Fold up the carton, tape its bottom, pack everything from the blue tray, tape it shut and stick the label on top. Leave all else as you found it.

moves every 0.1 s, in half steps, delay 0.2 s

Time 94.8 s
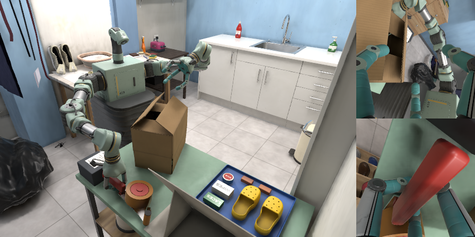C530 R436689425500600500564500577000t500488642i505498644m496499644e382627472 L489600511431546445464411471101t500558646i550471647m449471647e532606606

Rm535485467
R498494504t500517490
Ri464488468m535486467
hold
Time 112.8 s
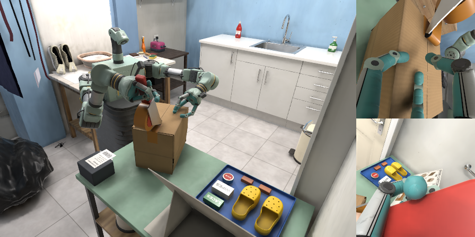C530 R482589431589525463463495407029t500502635i482487593m537478581e400633476 L500633490434545440467411470036t500528647i523492645m475493645e529624593

R530490566491488493500 Li504488502m499487502
R534490585 Li503487503m499486502
R529494580493494497500 Li503487503m499485502
R518496554 Li503486503m499485502
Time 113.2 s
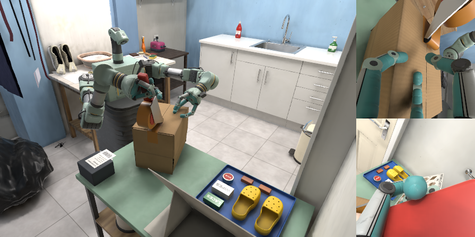C530 R485588438591522466466493406029t500503636i481487593m537478581e400635477 L500632490434545440467411470037t500528647i524490645m476491646e529624593

R507498528m443528439 Li503486502m499484501
Rt500508495 Li503485502m499484501
Rt500508496 Lm498484501
Li503485502m498483501
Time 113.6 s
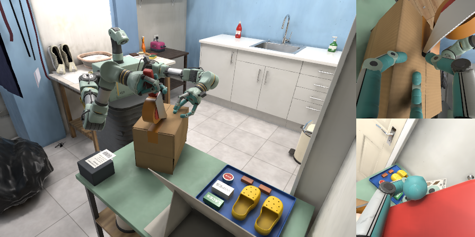C530 R488588446592520467468492406028t500501637i481487592m537478580e403637478 L500632490434545440467411470038t500528647i524488646m477489646e529624593

R500498500498500504500
Rt500507496
R504496507497500502500 Li502485502m498483501
R513494530495496499500
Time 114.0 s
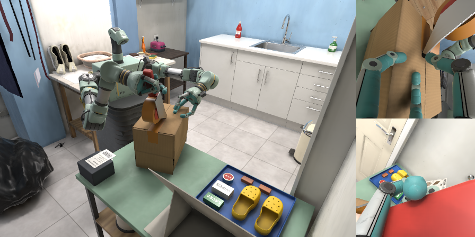C530 R487588446592520467468492406029t500501636i481487592m537478580e403638478 L500632490434545440467411470039t500528647i524487646m477488646e529624593

R524492556492494495500e523516512 Li502485502m497483501
R529492585e533514516 Li502485502m497483501
R534494603t500505498e539512519
R533496615e539506519 Li502485501
